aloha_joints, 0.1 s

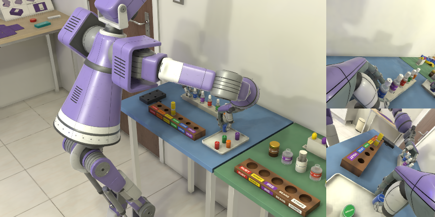R joints 101 66 -116 93 130 -45 -87, 410 -274 858, 0 -1 -100, 7 100 -1, 12, tips 15 33 123, 23 59 125, 6 60 124, -10 40 61. L joints 62 36 -65 74 125 -35 -13, 505 21 869, -33 -78 -53, -92 39 0, 34, tips 15 -22 124, 24 -71 125, 6 -72 125, -10 -40 66. Torso joints 478. Base. Camera -742 -1316 1868, 53 68 -51, 78 -63 -3
[1.085, 0.626, -1.143, 1.283, 2.178, -0.618, -0.232, 0.36, 0.015, -0.022, 0.124, 0.024, -0.071, 0.125, 0.006, -0.072, 0.125, -0.010, -0.040, 0.066, 1.771, 1.159, -2.018, 1.616, 2.263, -0.783, -1.524, 0.12, 0.015, 0.033, 0.123, 0.023, 0.059, 0.125, 0.006, 0.060, 0.124, -0.010, 0.040, 0.061, 0.478, 0.000, 0.000, 0.000]

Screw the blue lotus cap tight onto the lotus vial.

[1.084, 0.625, -1.142, 1.282, 2.179, -0.618, -0.233, 0.36, 0.015, -0.022, 0.124, 0.024, -0.072, 0.125, 0.006, -0.072, 0.125, -0.010, -0.040, 0.066, 1.876, 1.169, -2.045, 1.644, 2.263, -0.888, -1.537, 0.00, 0.017, 0.051, 0.117, 0.022, 0.049, 0.121, 0.005, 0.052, 0.121, -0.010, 0.040, 0.059, 0.479, 0.000, 0.000, 0.000]
